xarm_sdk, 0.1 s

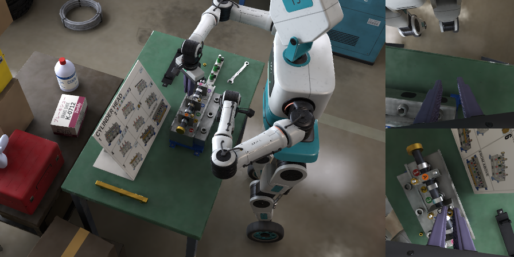R 458 -39 1006, 0 0 -100, 70 -72 0, 12. L 290 116 920, 0 -1 -100, -3 100 -1, 32. Base. Camera 401 1168 2517, 1 -56 -83, -100 -8 4
right.set_servo_cartesian([457.8, -38.5, 1006.0, -179.9, -0.1, 44.2])
right.set_gripper_position(80)
left.set_servo_cartesian([289.5, 115.9, 920.2, -179.6, 0.1, -178.1])
left.set_gripper_position(215)
base.move(0.0, 0.0, 0.0)

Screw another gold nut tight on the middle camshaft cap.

right.set_servo_cartesian([458.0, -38.8, 998.2, -179.8, -0.2, 44.5])
right.set_gripper_position(2)
